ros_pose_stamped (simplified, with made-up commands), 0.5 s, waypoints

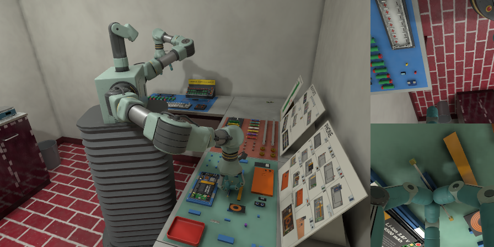R 452 -355 817, 0 0 -100, 12 -99 0, 1, tips 0 -8 133, 8 5 133, -7 4 133. L 164 588 1122, 0 0 -100, 0 -100 0, 142, tips 0 82 147, 71 -41 147, -71 -41 147. Base. Camera 281 -1075 1450, 1 91 -42, 100 -4 -6
right_pose: {position: {x: 0.4524, y: -0.3547, z: 0.8173}, orientation: {x: -0.998, y: -0.060, z: 0.001, w: 0.001}}
right_gripper: {position: 0.0011}
right_thumb: {thumb_x: 0.0000, thumb_y: -0.0075, thumb_z: 0.1333}
right_index: {index_x: 0.0085, index_y: 0.0049, index_z: 0.1334}
right_middle: {middle_x: -0.0072, middle_y: 0.0041, middle_z: 0.1325}
left_pose: {position: {x: 0.1642, y: 0.5876, z: 1.1225}, orientation: {x: 1.000, y: 0.000, z: -0.001, w: 0.001}}
left_gripper: {position: 0.1421}
left_thumb: {thumb_x: 0.0000, thumb_y: 0.0820, thumb_z: 0.1466}
left_index: {index_x: 0.0711, index_y: -0.0411, index_z: 0.1465}
left_middle: {middle_x: -0.0711, middle_y: -0.0410, middle_z: 0.1465}
base: {forward: 0.0000, left: 0.0000, turn_left: 0.000}

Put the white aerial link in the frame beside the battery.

right_pose: {position: {x: 0.4407, y: -0.3521, z: 0.8368}, orientation: {x: -0.998, y: -0.060, z: 0.001, w: 0.001}}
right_gripper: {position: 0.0000}
right_thumb: {thumb_x: 0.0000, thumb_y: -0.0055, thumb_z: 0.1318}
right_index: {index_x: 0.0054, index_y: 0.0030, index_z: 0.1312}
right_middle: {middle_x: -0.0068, middle_y: 0.0033, middle_z: 0.1320}
left_pose: {position: {x: 0.1644, y: 0.5877, z: 1.1224}, orientation: {x: 1.000, y: 0.000, z: -0.001, w: 0.000}}
base: {forward: 0.0000, left: 0.0002, turn_left: 0.000}
